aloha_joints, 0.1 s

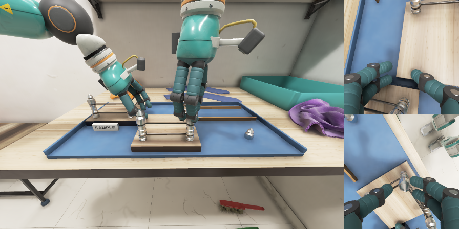R joints 101 47 -72 115 -92 90 120, 406 -46 101, 0 0 -100, -87 49 0, 27, tips 0 -22 145, 12 21 146, -12 24 147. L joints 84 63 -69 111 -106 53 -109, 515 80 51, 25 -43 -87, -97 -7 -25, 28, tips 0 23 146, 12 -22 147, -12 -22 147. Torso joints 422. Base. Head -1 28. Camera 192 -1 202, 89 -1 -46, -1 -100 0
[1.473, 1.093, -1.211, 1.945, -1.843, 0.930, -1.907, 0.22, 0.000, 0.023, 0.146, 0.012, -0.022, 0.147, -0.012, -0.022, 0.147, 1.770, 0.814, -1.253, 2.011, -1.604, 1.564, 2.092, 0.22, 0.000, -0.022, 0.145, 0.012, 0.021, 0.146, -0.012, 0.024, 0.147, 0.422, 0.000, 0.000, 0.000, -0.013, 0.481]

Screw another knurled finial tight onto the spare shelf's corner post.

[1.470, 1.090, -1.214, 1.944, -1.853, 0.928, -1.902, 0.25, 0.000, 0.027, 0.147, 0.012, -0.022, 0.147, -0.012, -0.023, 0.147, 1.817, 0.836, -1.243, 2.016, -1.549, 1.575, 2.022, 0.25, 0.000, -0.023, 0.146, 0.012, 0.026, 0.146, -0.012, 0.023, 0.146, 0.421, 0.000, 0.000, 0.000, -0.012, 0.479]
